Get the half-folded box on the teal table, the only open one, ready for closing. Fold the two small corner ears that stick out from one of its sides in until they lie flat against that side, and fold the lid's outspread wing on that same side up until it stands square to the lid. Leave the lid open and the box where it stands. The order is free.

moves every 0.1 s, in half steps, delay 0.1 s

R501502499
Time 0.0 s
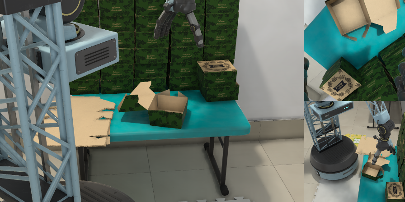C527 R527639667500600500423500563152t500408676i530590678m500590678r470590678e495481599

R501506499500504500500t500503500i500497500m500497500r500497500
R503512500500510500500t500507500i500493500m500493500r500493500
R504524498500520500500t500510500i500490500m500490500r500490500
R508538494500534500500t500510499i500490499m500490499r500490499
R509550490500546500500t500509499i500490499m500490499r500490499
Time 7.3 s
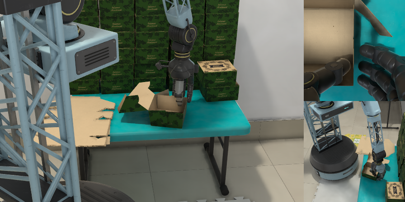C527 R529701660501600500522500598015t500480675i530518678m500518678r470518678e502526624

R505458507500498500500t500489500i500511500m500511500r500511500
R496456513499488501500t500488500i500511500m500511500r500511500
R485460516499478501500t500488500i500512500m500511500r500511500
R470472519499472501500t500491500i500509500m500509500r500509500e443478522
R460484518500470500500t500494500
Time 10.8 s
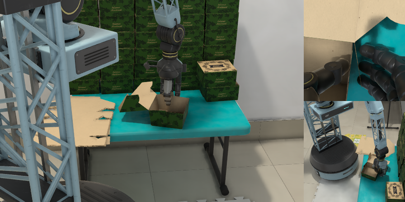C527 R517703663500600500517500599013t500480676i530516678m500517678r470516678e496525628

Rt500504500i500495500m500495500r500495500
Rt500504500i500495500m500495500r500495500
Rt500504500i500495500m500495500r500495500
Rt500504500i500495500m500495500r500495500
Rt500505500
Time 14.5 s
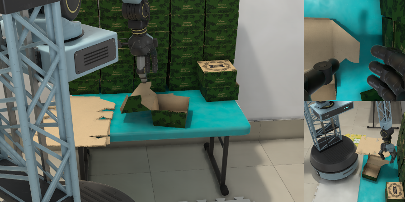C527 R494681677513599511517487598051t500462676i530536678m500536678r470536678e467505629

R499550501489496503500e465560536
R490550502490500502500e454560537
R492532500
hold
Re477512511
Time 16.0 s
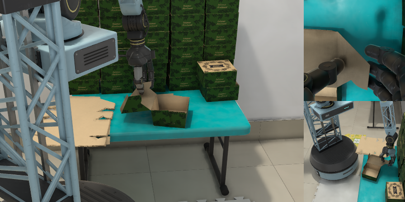C527 R490695676510599500516498599031t500472676i530524678m500526678r470526678e468517635

R498492487521498497500t500506500i500495500m500494500r500495500
R498492487515498498500i500495500m500495500r500495500
R499492486511498499500t500505500i500495500m500495500r500495500
R499492486508498500500t500505500i500495500m500494500
R499494486t500505500i500495500m500494500r500495500
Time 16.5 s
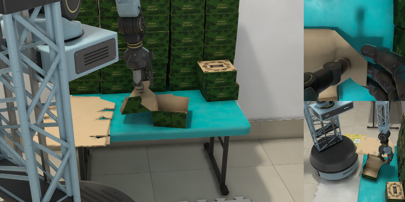C527 R489693673513598515514483598018t500478676i530518678m500519678r470518678e470513633

R498496485503500500500t500505500i500495500m500494500r500495500
R498496485503500500500t500505500i500495500m500494499r500495500
R499496483506500500500t500502500i500495500m500494499r500495500
R499498483508500500500t500499500i500494500m500494500r500495500
R501500484511498499500t500503499i500499499m500499499r500499499
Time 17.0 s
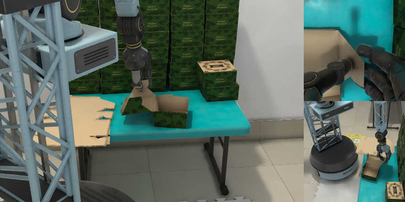C527 R489691670513597519513479597004t500484676i530511678m500511678r470511678e471510631

R501502487513498498500t500508497i500499499m500499499r500499499
R501504493513500498500t500512495i500498498m500498498r500497498
R500504494510500498500i500496498m500496498r500496498
Rt500508497i500494498m500495498r500494498
hold
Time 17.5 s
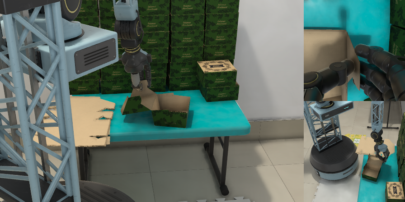C527 R488690668515595529512469594000t500489674i530509677m500509677r470509677e472510631

Ri500495498
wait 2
Rt500505498i500497499m500497499r500496499
Rt500501500i500499500m500499500r500499500
Rt500499500i500501500m500501500r500501500
hold
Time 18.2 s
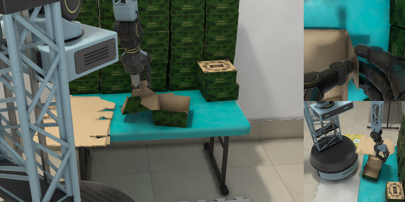C527 R488690668515594529512469594000t500487674i530509678m500510677r470509678e472510631

Rt500499500i500501500m500501500r500501500
Rt500499500i500501500m500501500
Rt500497500i500503500m500503500r500503500
hold
Ri500503500m500503500r500503500
Ri500503500r500503500
R501500499t500498501i500504500m500503500r500504500
R501490499t500494501i500507500m500506500r500507500
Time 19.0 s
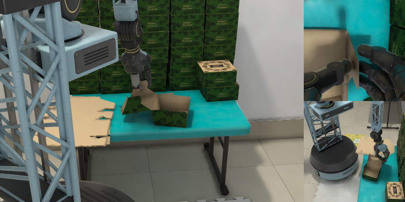C527 R488690668515594529512469594006t500484675i530514678m500514677r470514678e472510631

R501476499t500496501i500503500m500503500r500503500
R501458501t500494500i500505500m500505500r500505500
R503444500499500501500t500497500i500502500m500502500r500502500
R507426495490500505500t500495500i500505500m500505500r500505500
R516416488484500509500t500492500i500507500m500508500r500507500
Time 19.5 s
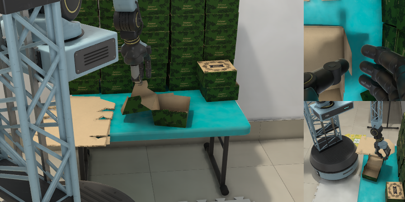C527 R488678667514595527512471595019t500478675i530520678m500520677r470521678e472498624

R527416479479502511500t500490500i500510500m500510500r500510500
R542424465478502513500t500489500i500511500m500511500r500511500
R550436456478502513500t500488500i500511500m500511500r500511500
R559448448478502513500t500488500i500511500m500512500r500511500
R557462449479500511500t500488500i500512500m500512500r500511500
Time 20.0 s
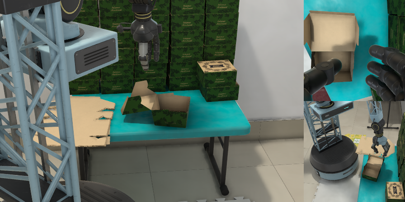C527 R496660659506599512515487598047t500464676i530535678m500535678r470535678e481484610

R550474453482500508500t500488500i500512500m500511500r500512500
R536486465486500506500t500488500i500512500m500511500r500512500
R523494480t500488500i500511500m500511500r500512500
R511500491496502502500t500488500i500511500m500512500r500511500
Rt500487500i500511500m500512500r500511500
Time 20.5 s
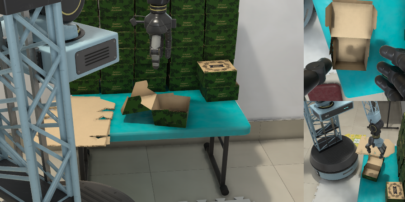C527 R506654650500600501516499599086t500445676i530554678m500554678r470554678e490480602

R503504500499500501500t500487500i500511500m500512500r500511500
Ri500508500r500508500
hold
R501502499
hold
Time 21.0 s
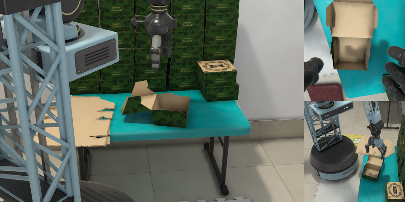C527 R506654650500600500516500599109t500433676i530565678m500565678r470565678e490480602

hold
hold
hold
hold
hold
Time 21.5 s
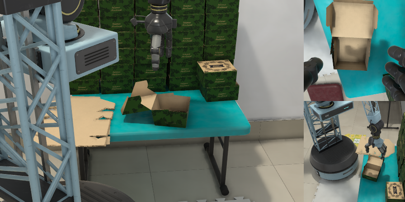C527 R506654650500600500516500599110t500432676i530565678m500565678r470565678e490480602

hold
hold
hold
hold
hold
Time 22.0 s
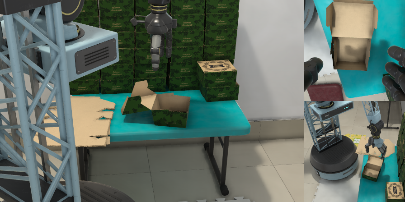C527 R506654650500600500516500599110t500432676i530565678m500565678r470565678e490480602

done
